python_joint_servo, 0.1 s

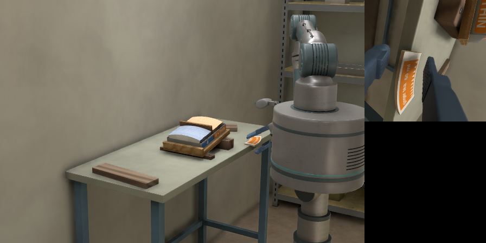R joints 43 72 129 118 70 -108, 441 -103 31, 77 41 -49, 47 16 87, 59. Torso joints 304. Camera -1168 1606 704, 75 -61 -25, -63 -77 1
arm.servo_j([0.751, 1.260, 2.257, 2.065, 1.214, -1.877])
arm.gripper.move(0.059)
torso.move(0.304)

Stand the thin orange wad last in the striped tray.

arm.servo_j([0.752, 1.263, 2.257, 2.067, 1.219, -1.886])
arm.gripper.move(0.019)
